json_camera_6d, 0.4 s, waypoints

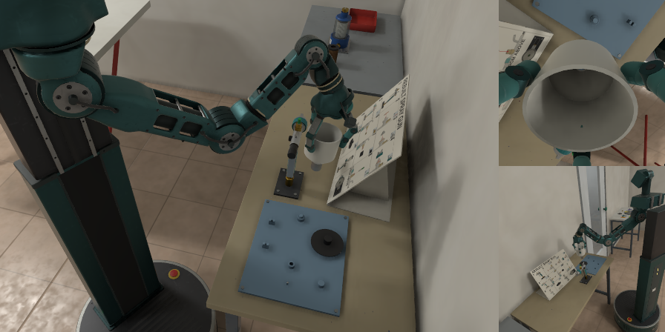R 190 -70 1003, -6 73 68, -97 -20 12, 80, tips 0 -50 152, 41 24 152, -42 24 152. Base. Camera 1735, 2 -71 -70
{"arm": {"position": [0.190, -0.070, 1.003], "rotation": [-0.225, 0.657, -0.719, -0.972, -0.199, 0.122], "gripper": 0.080, "thumb": [0.000, -0.050, 0.152], "index": [0.041, 0.024, 0.152], "middle": [-0.042, 0.024, 0.152]}, "base": [0.000, 0.000, 0.000]}

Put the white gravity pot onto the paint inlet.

{"arm": {"position": [0.166, -0.192, 1.056], "rotation": [0.161, 0.693, -0.703, -0.987, 0.100, -0.128], "gripper": 0.065, "thumb": [0.000, -0.039, 0.151], "index": [0.026, 0.015, 0.150], "middle": [-0.028, 0.016, 0.150]}, "base": [0.000, 0.000, 0.000]}
